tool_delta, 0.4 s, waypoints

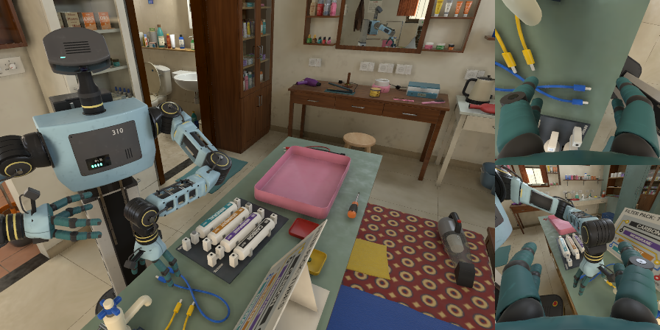R -400 458 572, 81 21 54, 55 0 -83, 112, tips 19 -66 131, 19 66 131, -19 66 131, -19 -66 131. L -281 693 591, 0 100 0, -94 0 35, 111, tips 19 63 132, 19 -64 131, -19 -64 131, -19 64 131. Base. Camera 764, 0 49 87, 100 1 0

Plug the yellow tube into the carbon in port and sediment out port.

R500500500t500500500i500500500m500500500r500500500 L508432501500500499462t500480498i500520500m500520500r500480500 B500500500
